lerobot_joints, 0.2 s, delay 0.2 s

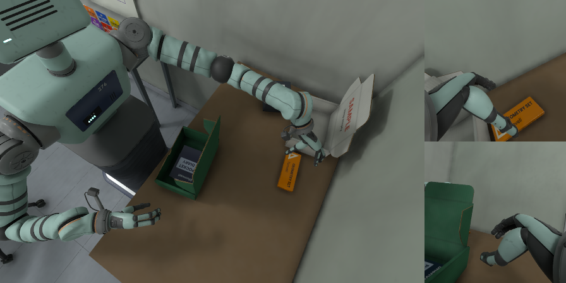R joints 1 41 0 141 59 -41 47, 432 -161 921, 35 73 -59, 85 1 52, 41, tips 13 13 104, 18 66 105, 4 66 106. L joints 77 38 -28 54 71 -80 57, 755 231 923, 4 -28 -96, -99 -17 1, 81, tips 13 10 103, 17 -87 105, 4 -90 105. Torso joints 178. Base. Camera 626 -144 1574, -22 37 -90, 85 53 1
{"right_j1.pos": 1.2, "right_j2.pos": 41.3, "right_j3.pos": -0.3, "right_j4.pos": 140.7, "right_j5.pos": 59.4, "right_j6.pos": -41.0, "right_j7.pos": 47.2, "right_grip.pos": 51, "right_thumb_x.pos": 12.8, "right_thumb_y.pos": 12.6, "right_thumb_z.pos": 104.0, "right_index_x.pos": 17.8, "right_index_y.pos": 65.6, "right_index_z.pos": 105.2, "right_middle_x.pos": 3.6, "right_middle_y.pos": 66.5, "right_middle_z.pos": 105.5, "left_j1.pos": 77.0, "left_j2.pos": 37.7, "left_j3.pos": -27.6, "left_j4.pos": 54.1, "left_j5.pos": 70.7, "left_j6.pos": -80.0, "left_j7.pos": 56.6, "left_grip.pos": 100, "left_thumb_x.pos": 12.6, "left_thumb_y.pos": 10.5, "left_thumb_z.pos": 103.2, "left_index_x.pos": 17.5, "left_index_y.pos": -87.4, "left_index_z.pos": 104.8, "left_middle_x.pos": 3.6, "left_middle_y.pos": -89.9, "left_middle_z.pos": 104.9, "t1.pos": 178.2, "forward.pos": 0.0, "left.pos": 0.0, "turn_left.pos": 0.0}

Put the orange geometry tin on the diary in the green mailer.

{"right_j1.pos": 1.7, "right_j2.pos": 41.1, "right_j3.pos": -0.7, "right_j4.pos": 140.4, "right_j5.pos": 59.2, "right_j6.pos": -41.4, "right_j7.pos": 47.4, "right_grip.pos": 51, "right_thumb_x.pos": 12.9, "right_thumb_y.pos": 12.5, "right_thumb_z.pos": 104.0, "right_index_x.pos": 18.3, "right_index_y.pos": 65.1, "right_index_z.pos": 105.9, "right_middle_x.pos": 3.6, "right_middle_y.pos": 66.2, "right_middle_z.pos": 105.5, "left_j1.pos": 77.1, "left_j2.pos": 37.5, "left_j3.pos": -27.5, "left_j4.pos": 53.2, "left_j5.pos": 70.7, "left_j6.pos": -79.5, "left_j7.pos": 55.9, "left_grip.pos": 100, "left_thumb_x.pos": 12.8, "left_thumb_y.pos": 10.3, "left_thumb_z.pos": 103.2, "left_index_x.pos": 17.5, "left_index_y.pos": -89.1, "left_index_z.pos": 104.1, "left_middle_x.pos": 3.6, "left_middle_y.pos": -90.1, "left_middle_z.pos": 104.9, "t1.pos": 178.2, "forward.pos": 0.2, "left.pos": -1.0, "turn_left.pos": 0.0}
